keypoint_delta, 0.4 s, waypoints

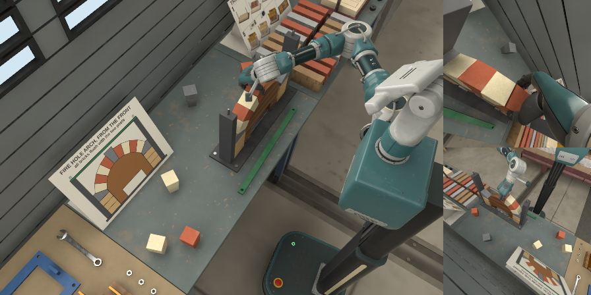R 130 1094 906, 36 91 18, -78 19 59, 51, tips 15 14 124, 24 80 125, 6 80 125, -10 43 56, -22 41 51. Base. Camera 1369, 0 86 51, 100 -1 0

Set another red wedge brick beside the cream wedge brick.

R498500497487504509511498492t503538489i498479496m499479494r500500500l500500500 B500500500
